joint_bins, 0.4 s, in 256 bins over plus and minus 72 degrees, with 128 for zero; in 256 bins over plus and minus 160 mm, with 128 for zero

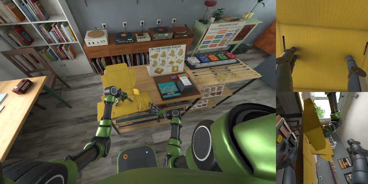R joints 30 -14 98 62 -87 -96, 439 -156 49, 48 85 21, -11 -18 98, 126, tips 0 -75 146, 12 74 147, -12 74 147. L joints -14 13 96 36 -90 112, 550 46 17, 9 2 -100, 8 -100 -1, 126, tips 0 75 146, 12 -74 147, -12 -74 147. Torso joints 638. Base. Head -10 54. Camera 103 -13 774, 58 -10 -81, -17 -99 0

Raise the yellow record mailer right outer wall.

124 126 148 117 122 146 254 128 128 128 128 128 128 128 128 128 128 128 128 128 128 128 238 128 127 127 128 128 128 128 128 128 128 128 128 128 128 128
